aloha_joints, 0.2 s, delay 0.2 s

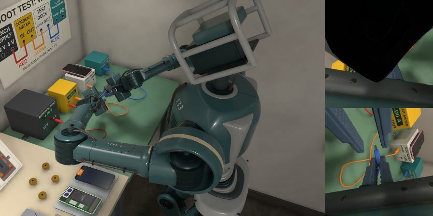R joints 57 51 -73 120 22 -83 -4, 514 -230 126, 70 -17 -69, 66 -24 72, 8. L joints 85 9 -109 78 -67 10 100, 515 -178 142, 22 -84 -49, -66 24 -71, 26. Torso joints 405. Base. Camera -5 700 970, 20 -73 -65, -94 -33 8
[1.486, 0.151, -1.900, 1.370, -1.177, 0.175, 1.742, 0.23, 0.988, 0.899, -1.279, 2.098, 0.386, -1.451, -0.075, 0.07, 0.405, 0.000, 0.000, 0.000]

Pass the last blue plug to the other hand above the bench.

[1.457, 0.132, -1.878, 1.331, -1.175, 0.190, 1.714, 0.23, 0.987, 0.898, -1.279, 2.096, 0.386, -1.450, -0.074, 0.00, 0.405, 0.000, 0.000, 0.000]
